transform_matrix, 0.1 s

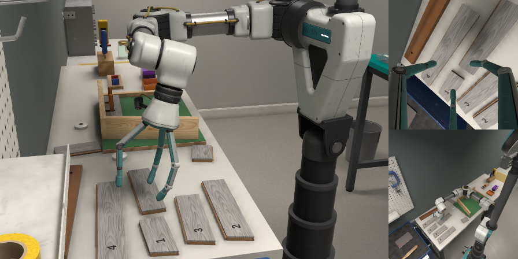R 546 77 81, 31 7 -95, -95 10 -30, 95, tips 0 -54 200, 46 27 200, -47 27 200. Base. Camera 782 961 614, -35 -85 -40, -93 37 1
matrix: -0.071 -0.948 0.311 0.546 -0.992 0.098 0.074 0.077 -0.101 -0.303 -0.948 0.081; gripper: 0.095; thumb: 0.000 -0.054 0.200; index: 0.046 0.027 0.200; middle: -0.047 0.027 0.200
base: 0.000 0.000 0.000

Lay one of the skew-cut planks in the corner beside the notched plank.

matrix: -0.077 -0.992 0.097 0.534 -0.997 0.079 0.023 0.139 -0.031 -0.095 -0.995 0.055
